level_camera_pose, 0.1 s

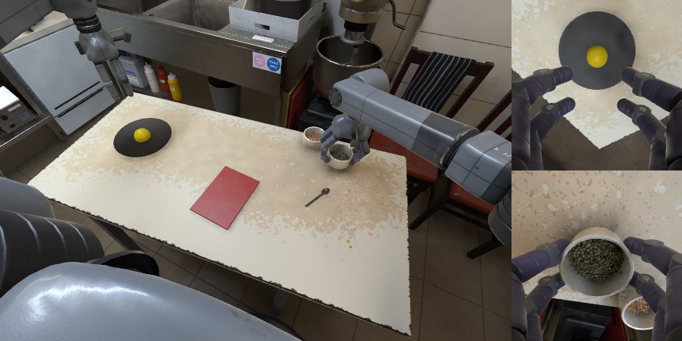R 287 625 562, 0 100 1, -99 0 13, 61, tips 23 -40 175, 22 41 175, -22 40 175, -22 -43 175. L -443 455 703, 0 100 0, 54 0 -84, 56, tips 22 38 176, 22 -38 176, -22 -38 176, -22 38 176. Camera 675, 0 78 62, 100 0 0
R572656390500600501401500513061t500500500i500500500m500500500r500500500 L389614426500600500554500416056t500500500i500500500m500500500r500500500

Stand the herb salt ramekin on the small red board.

R570647390500600501401500513047t500515497i500477495m500478495r500524495 Lt500501500
